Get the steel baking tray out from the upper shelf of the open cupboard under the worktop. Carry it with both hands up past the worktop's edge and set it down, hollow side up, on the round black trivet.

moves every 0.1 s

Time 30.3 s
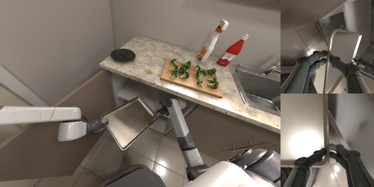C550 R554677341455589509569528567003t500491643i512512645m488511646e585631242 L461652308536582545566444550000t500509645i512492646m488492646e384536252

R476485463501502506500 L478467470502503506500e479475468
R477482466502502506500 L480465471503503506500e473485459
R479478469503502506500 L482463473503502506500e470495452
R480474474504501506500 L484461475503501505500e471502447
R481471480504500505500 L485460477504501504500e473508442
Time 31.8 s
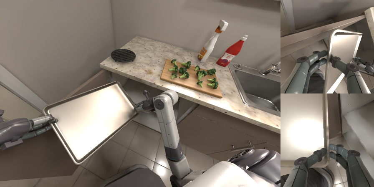C549 R509629331439577520560528575003t500491643i512511645m488511646e566634238 L423595288519579559574449544000t500509645i512492646m488492646e362545175

R469468514502496501500 L474469502502497500500
R469468514502496500500 L474471503502497500500
R469467516502497500500t500518491i500483493m500483492 L474471504503496500500
R469468516502497500500 L474471504502496500500
R469468516502497500500 L475471504502497499500
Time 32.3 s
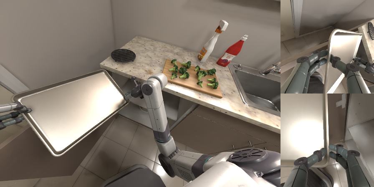C549 R491613340438577518555525579003t500491644i512511646m488510646e555632260 L408580290515577562571448548000t500509645i512492646m488492646e364548168

R469468517502496500500e492485546 L475471505502497499500
R470468517502496500500e509481554 L476473506502497499500
R471468518502497500500e513476557 L477474507502497499500
R472469519501497499500e509471555 L477475508502496499500
R473468520501496499500e494469547 L478475509502496498500
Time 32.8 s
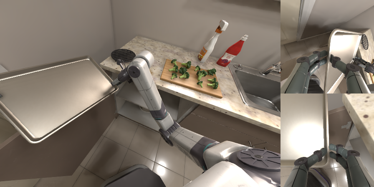C549 R474596351439578516550522584003t500491644i512511646m488511646e556620289 L394566295512575565566445551000t500509645i512492646m488492646e364547168

R474467522501496498500e482468538 L479476511501497497500
R475468523501496497500e485463539 L479477513501497497500
R478468526500497497500e486458538 L481479516501496496500
R482468530500497495500 L485482520500496495500
R488470533499496493500e484450532 L490488525500496493500
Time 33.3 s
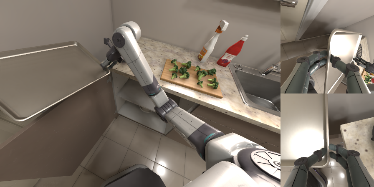C549 R461580366445583511546518587003t500491644i512511646m488511646e548599309 L383556305514574566557440556000t500509645i512492646m488492646e362541175

R495473537498496491500e491444531 L496495530499497490500e497480528
R507479539497498490500e492447525 L505503534498498489500
R517483539497499489500e491451518 L513507538498499489500
R525489536498501490500e494460512 L519511539497500489500
R529490533498502491500e498464509 L521509539498501491500
